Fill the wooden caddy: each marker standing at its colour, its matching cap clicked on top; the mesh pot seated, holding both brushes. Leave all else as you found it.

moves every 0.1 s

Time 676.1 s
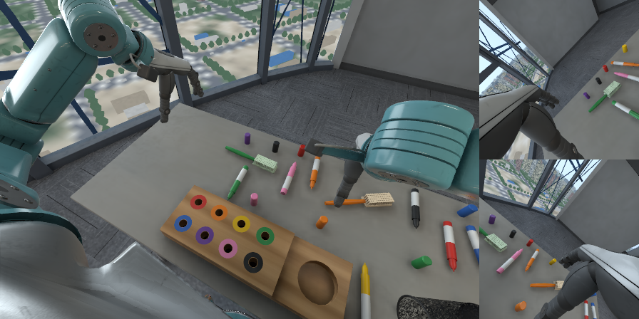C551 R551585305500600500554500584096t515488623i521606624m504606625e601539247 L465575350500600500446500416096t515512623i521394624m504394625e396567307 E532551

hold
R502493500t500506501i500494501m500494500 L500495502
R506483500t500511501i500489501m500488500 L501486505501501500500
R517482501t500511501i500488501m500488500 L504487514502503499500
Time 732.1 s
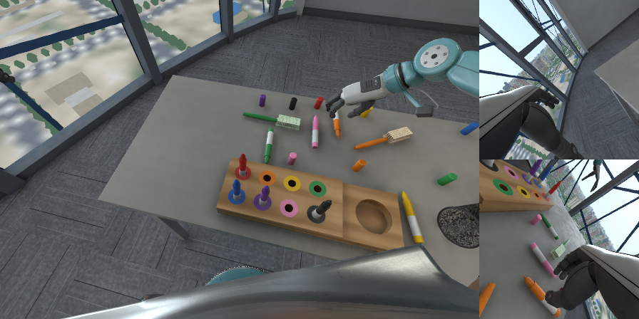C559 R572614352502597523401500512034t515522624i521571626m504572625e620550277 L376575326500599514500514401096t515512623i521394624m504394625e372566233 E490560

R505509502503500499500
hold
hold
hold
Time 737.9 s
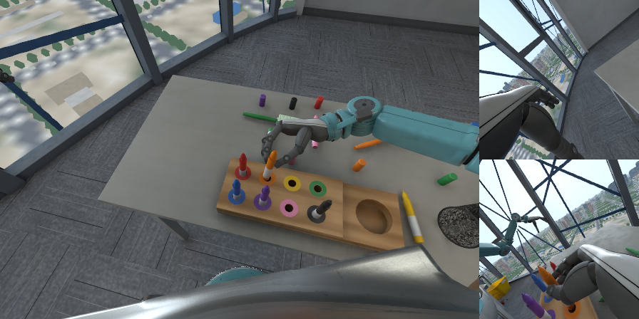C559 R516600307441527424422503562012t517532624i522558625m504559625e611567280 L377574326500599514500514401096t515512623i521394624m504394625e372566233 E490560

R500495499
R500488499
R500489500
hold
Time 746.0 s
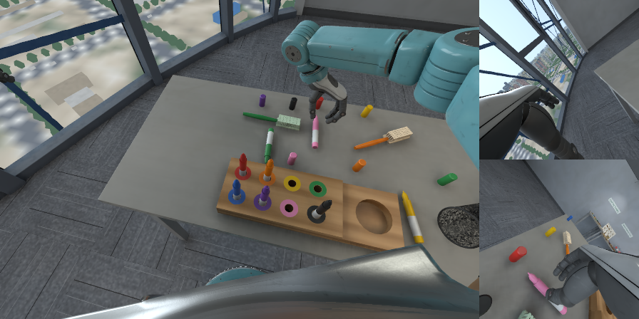C559 R557616353497599486598500480028t515526625i521568625m504569626e576547310 L377575326500599514500514401096t515512623i521394624m504394625e372566233 E490560

R500515500
R500519500
R500519500t500504500i500498501m500497500
R499515499t500506500i500493501m500494500
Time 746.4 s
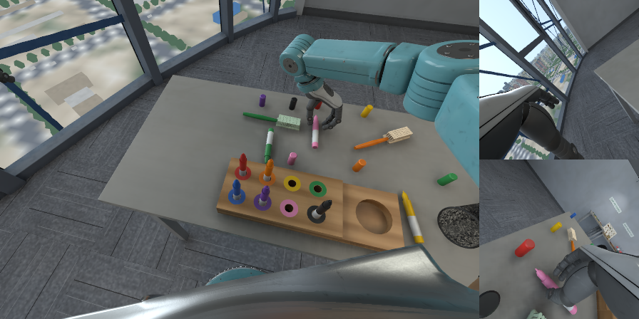C559 R557624353497599486598500480024t515528625i521567626m504567626e574551310 L377575326500599514500514401096t515512623i521394624m504394625e372566233 E490560

R500508500t500506500i500495500
R500504500t500506500i500493500m500494500
R500502500t500501499i500497499m500499499
Rt500505498i500495498m500499499
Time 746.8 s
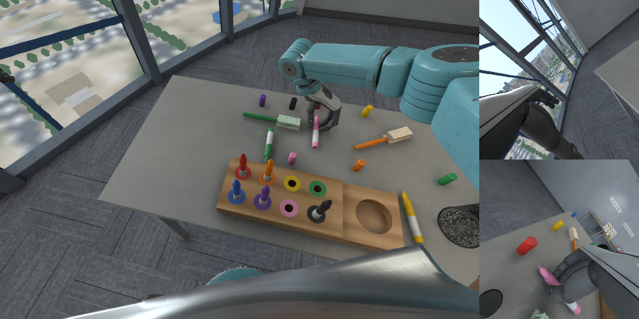C559 R557626353497599486598500480015t515532625i521561626m504562625e573552310 L377575326500599514500514401096t515512623i521394624m504394625e372566233 E490560

Rt501510497i499493498m500498499
R500501500t501512497i499492498m500497499
hold
R500499500i500492497m501496499
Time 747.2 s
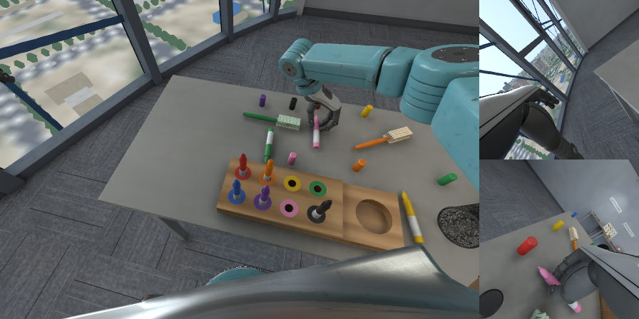C559 R557626353497599486598500480012t515533624i521560626m504561625e573552310 L377575326500599514500514401096t515512623i521394624m504394625e372566233 E490560

R500489500500499501500
R500478500501497503500
R501475499503493507500e526481497
R501477499504489511500
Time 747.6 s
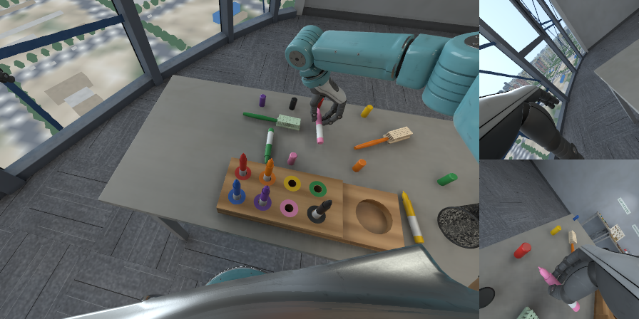C559 R557617352491599489599507488012t515533624i521560625m505561625e579547309 L377575326500599514500514401096t515512623i521394624m504394625e372566233 E490560

R500481498504487512500
R498484496504486513500
R494487493504486513500
R491489491504486513500
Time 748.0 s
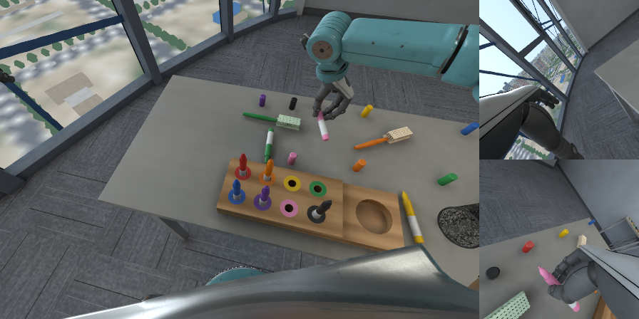C559 R555611350475596492596526509012t515533624i521560625m505561625e593543305 L376575326500599514500514401096t515512623i521394624m504394625e372566233 E490560

R489491490504487513500
R488492489504487513500
R488492488505486513500
R488492488505486513500t503511497
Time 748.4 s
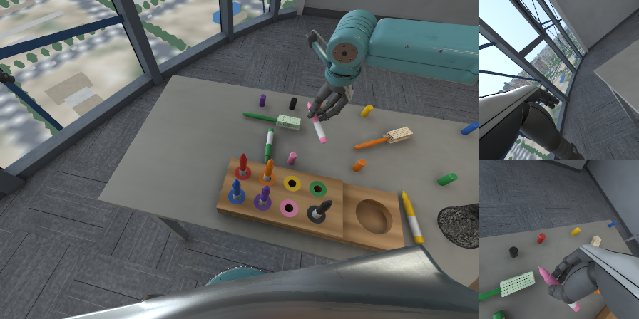C559 R549607346459591492586542530012t515533624i521560625m505561625e603541298 L377575326500599514500514401096t515512623i521394624m504394625e372566233 E490560

R488493488504487513500
R489493488504487513500
R489493488504486513500
R490494487504486513500
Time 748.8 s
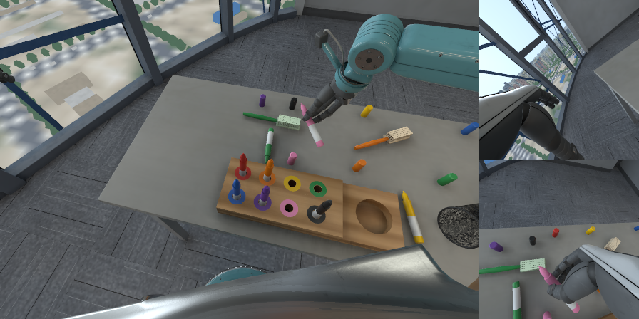C559 R543604340445582487569554549012t516533624i522560625m505561625e610541292 L377575326500599514500514401096t515512623i521394624m504394625e372566233 E490560

R491494487504486513500e516497483
R492494487505487513500
R493495485505487513500
R493496484504486513500
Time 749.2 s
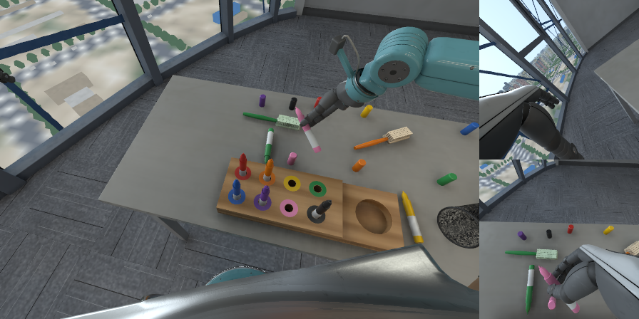C559 R540601334433572480546561565012t516533624i522560625m505561625e617541284 L376575326500599514500514401096t515512623i521394624m504394625e372566233 E490560

R494496484504486513500
R495496484504486513500
R496497483505487513500
R497497482505487513500
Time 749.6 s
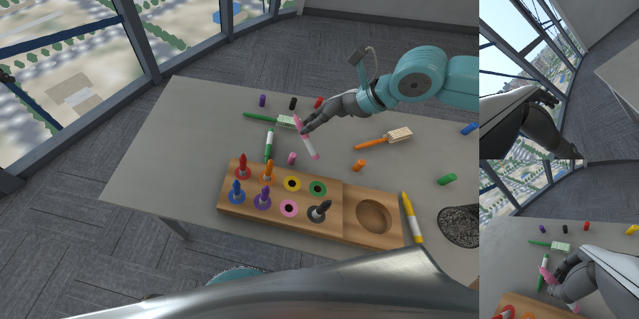C559 R537599326426560471520562576012t516533624i522560625m505561625e623541276 L377575326500599514500514401096t515512623i521394624m504394625e372566233 E490560

R497497482504486513500
R496497482504486513500
R495498482504486513500t501511497i499493498m500496498
R496497482505486512500
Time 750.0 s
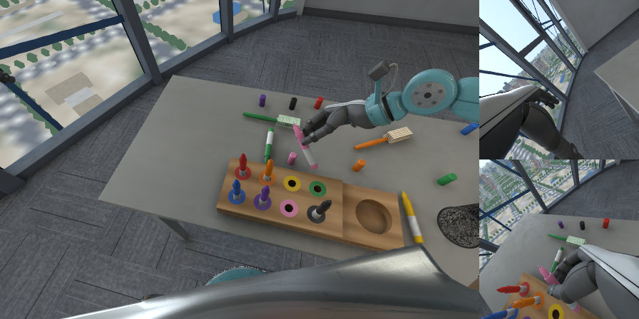C559 R535597318423548458493559581012t516533624i521560625m505560625e626541270 L377575326500599514500514401096t515512623i521394624m504394625e372566233 E490560

R496497483505486512500
R496497483505486513500
R495497483504486513500
R495497482504486513500
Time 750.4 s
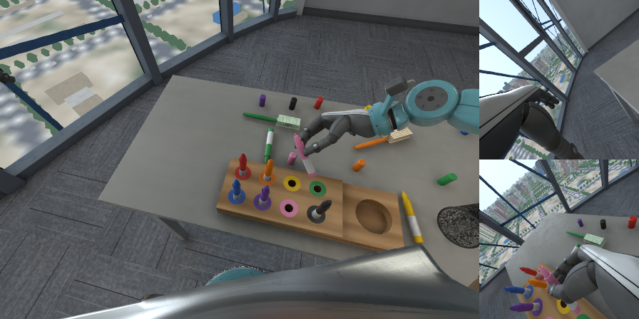C559 R533596310425537446467549580012t516533624i521560625m505560625e627542268 L376575326500599514500514401096t515512623i521394624m504394625e372566233 E490560

R495497482505486513500
R495497482505486513500
R495497482505486513500
R495497483505486513500
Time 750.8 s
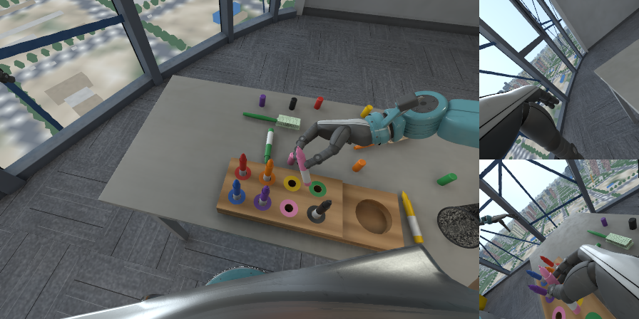C559 R532594302431528434443535574012t516533624i521560625m505560625e626545268 L377575326500599514500514401096t515512623i521394624m504394625e372566233 E490560

R494497482504486513500
R494496482504486513500
R494496482505486513500
R494497482505486513500
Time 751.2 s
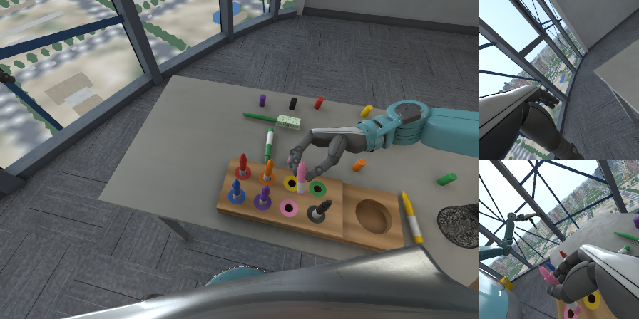C559 R529592294441520422424517562012t516533624i521560625m505560625e624550271 L377575326500599514500514401096t515512623i521394624m504394625e372566233 E490560

R494497483504486512500e492510510
R494497485504488511500
R495497488503490509500
R496498491502493506500
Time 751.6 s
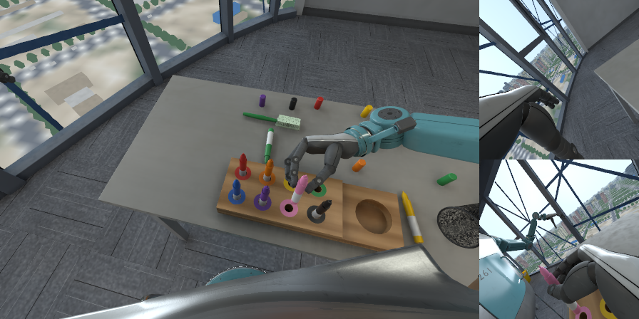C559 R528591288452516414413502549012t516533624i521560625m505560625e620555274 L376575326500599514500514401096t515512623i521394624m504394625e373566233 E490560

R498498495501496503500
hold
R500500500
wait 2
R500495500e500504494 L500494500e499494499
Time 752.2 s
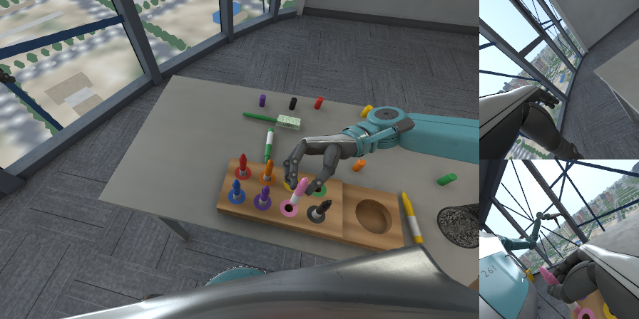C559 R527591287453516413412500547012t516533624i521560625m505560625e620556275 L377575326500599514500514401096t515512623i521394624m504394625e373566233 E490560

R500487499501500500500e499504488 L500486499e499485498
R500479499e498500485 L500477499501500500500e500477497
R500474499e497496486 L501473499e501474498
R500474500e497494487 L500474500e501474500
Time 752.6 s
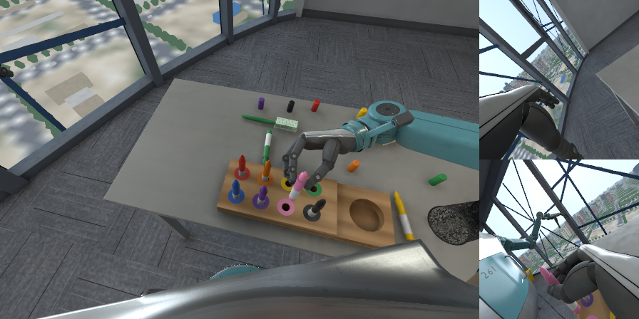C559 R527589290453517413412500547012t516533624i521560625m505560625e619562272 L376573328500599515500515401096t515512623i521394624m504394625e372564235 E490560

R500478500e496494490 L500479500e502477500
R500480501e495494491 L500481500e502479499
R500481500e494494492 L500482500e502479499
R499481500t500510497e493496491 L500481501e503479500
